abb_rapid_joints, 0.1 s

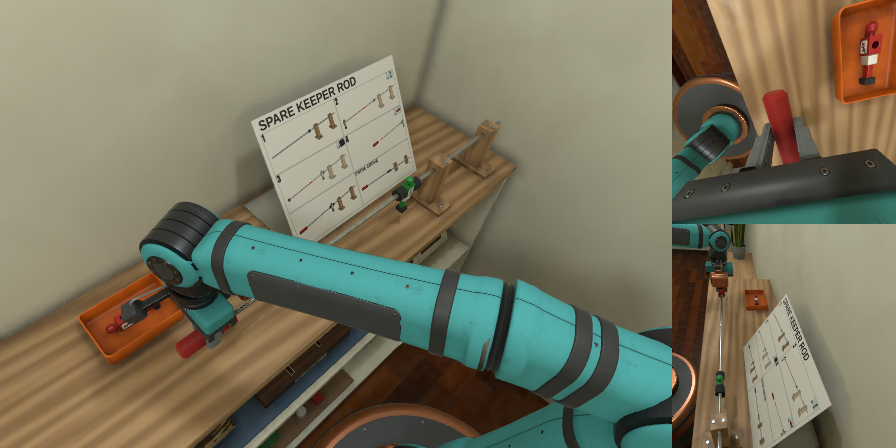R joints -23 -16 117 0 79 113, 451 166 118, 0 0 -100, 100 0 0, 28. Base. Camera 100 322 799, 41 -52 -75, -71 -70 10
MoveAbsJ [-23.1,-16.4,117.4,-0.1,78.9,113.2], vmax, fine, tool0;
g_MoveTo 27.7;
Set_base [0.0,0.0,0.0];

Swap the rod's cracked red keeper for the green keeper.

MoveAbsJ [-22.7,-16.5,117.5,-0.1,78.9,112.9], vmax, fine, tool0;
g_MoveTo 0.3;
Set_base [-0.1,-0.2,0.0];
